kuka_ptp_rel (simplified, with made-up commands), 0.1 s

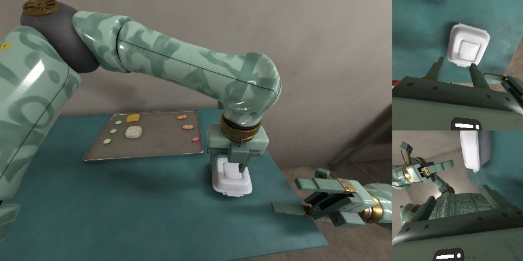R joints 42 62 -39 116 -48 73 -19, 407 -137 96, -21 98 2, -1 1 -100, 110. L joints 134 14 -102 109 140 -93 131, 436 5 111, 1 0 -100, 23 -97 0, 60. Torso joints 163. Base. Head 17 41. Camera 231 25 400, 72 22 -66, 30 -96 0

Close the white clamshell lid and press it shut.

R: PTP_REL {A1 0.00, A2 0.01, A3 0.00, A4 0.06, A5 0.00, A6 -0.06, A7 0.05}
L: PTP_REL {A1 1.95, A2 2.41, A3 0.52, A4 2.28, A5 1.96, A6 -0.72, A7 0.15}
L: GRIP(83.0)
